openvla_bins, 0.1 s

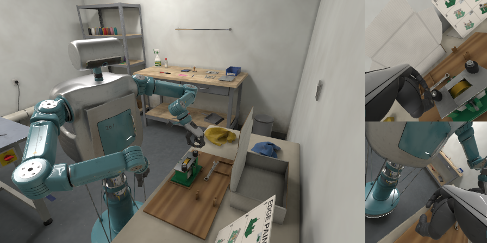R -165 250 852, 2 89 45, 9 -45 89, 12, tips 18 28 106, 18 66 108, 6 43 74. L 65 131 1025, 1 89 45, -91 -18 37, 2, tips 17 -34 106, 18 -58 108, 7 -45 63. Base. Camera 721, -2 -89 -45

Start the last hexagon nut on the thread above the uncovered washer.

128 128 128 128 128 128 31 128 128 128 128 128 128 128 128 128 128 129 129 128 128 128 1 128 128 128 128 128 128 128 128 128 128 128 128
